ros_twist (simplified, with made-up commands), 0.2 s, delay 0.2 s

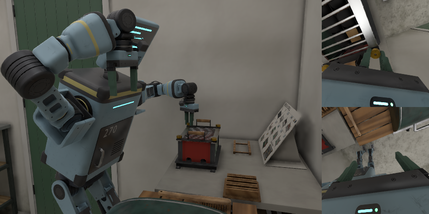R 325 -266 442, 0 0 -100, 0 -100 0, 110. L 299 472 160, 0 0 -100, -90 43 0, 25. Base. Camera 772 -968 532, -41 90 -18, 91 41 -2

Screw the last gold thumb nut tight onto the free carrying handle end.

right_twist: {linear: {x: 0.000, y: 0.000, z: 0.000}, angular: {x: 0.00, y: 0.00, z: 0.00}}
right_gripper: {position: 0.110}
left_twist: {linear: {x: 0.000, y: 0.000, z: 0.000}, angular: {x: 0.00, y: 0.00, z: -1.96}}
left_gripper: {position: 0.000}
cmd_vel: {linear: {x: 0.000, y: 0.000}, angular: {z: 0.00}}
